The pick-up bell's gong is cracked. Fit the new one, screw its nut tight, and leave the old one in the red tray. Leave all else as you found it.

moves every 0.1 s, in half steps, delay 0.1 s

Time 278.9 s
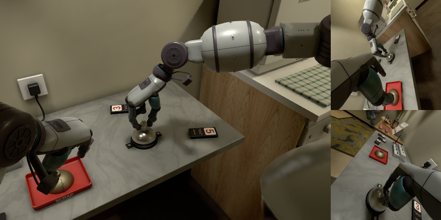C536 R486640428501600499403501475008t520538653i526577654m509556579e618560420 L448611354475595521449506414039t522482653i522401655m508446593e411617233

R501500502501560502500t505524492i501478492
R499500503503558501500e492430479
R501500502502556499500e487440482
R501500502500554500500e494480494
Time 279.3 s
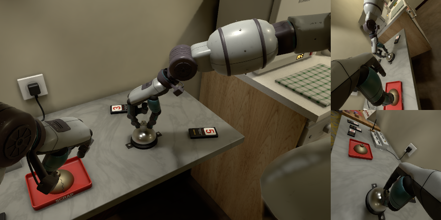C536 R486640428500600499402500518008t522538653i524577654m509556579e620550417 L448611354475595521449506414039t522482653i522401655m508446593e411617233

R501500502500554500500e500518507
R501500502500562500500e495538515
R501500502502572499500e482550520
R501500502502580499500e465538519
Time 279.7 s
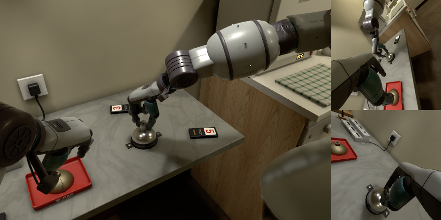C536 R486640428500600499417501555008t522538653i524577654m509556579e619551417 L448610354475595521449506414039t522482653i522401655m508446593e411617233

R501500502500590500500
R500500500500598500500e406470504
R500500500502604499500
R500500500501608497500
